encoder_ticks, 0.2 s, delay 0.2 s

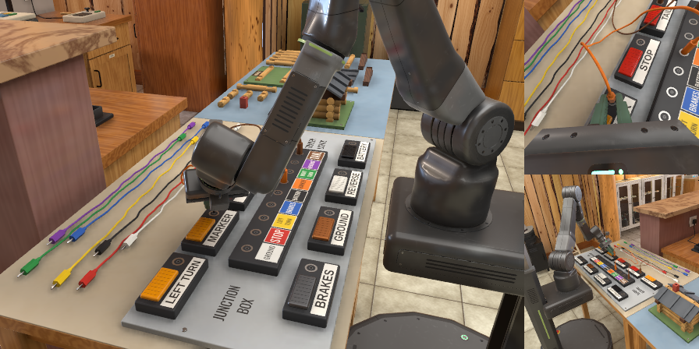R joints -42 47 103 -52 53 143, 501 154 65, 32 -56 -77, -87 -50 0, 13. Torso joints 369. Base. Camera 181 868 532, 26 -85 -46, -95 -30 0
1571,2583,3225,1457,2651,3674,13,369,0,0,2048

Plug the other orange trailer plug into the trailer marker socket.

1573,2592,3225,1454,2643,3679,0,369,0,0,2048
